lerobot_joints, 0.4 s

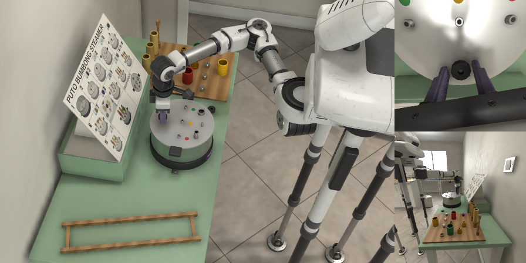R joints 70 94 -88 116 -86 90 -146, 673 -90 147, 1 0 -100, -20 98 0, 39. Torso joints 623. Base. Camera 422 1044 1481, 7 -63 -77, -98 -17 5
{"j1.pos": 70.0, "j2.pos": 93.7, "j3.pos": -88.2, "j4.pos": 116.0, "j5.pos": -86.1, "j6.pos": 89.6, "j7.pos": -145.6, "grip.pos": 36, "t1.pos": 623.1, "forward.pos": 0.0, "left.pos": 0.0, "turn_left.pos": 0.0}

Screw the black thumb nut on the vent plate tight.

{"j1.pos": 69.9, "j2.pos": 93.7, "j3.pos": -88.2, "j4.pos": 116.0, "j5.pos": -86.1, "j6.pos": 89.5, "j7.pos": -145.5, "grip.pos": 0, "t1.pos": 623.1, "forward.pos": 0.0, "left.pos": -0.1, "turn_left.pos": 0.0}
